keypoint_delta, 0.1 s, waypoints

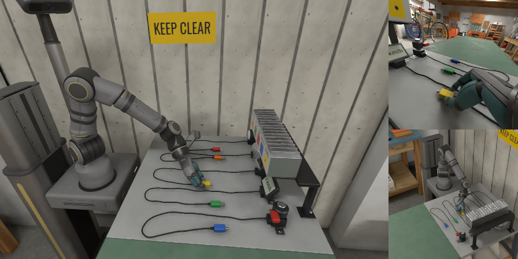R 20 521 530, 59 81 -3, -5 0 -100, 5, tips 13 27 104, 13 53 105, 5 37 60. Base. Camera 536, -1 50 87, 100 2 0

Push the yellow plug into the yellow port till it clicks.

R502451492500499493500499503t501513496i501488496m500500497 B500500500
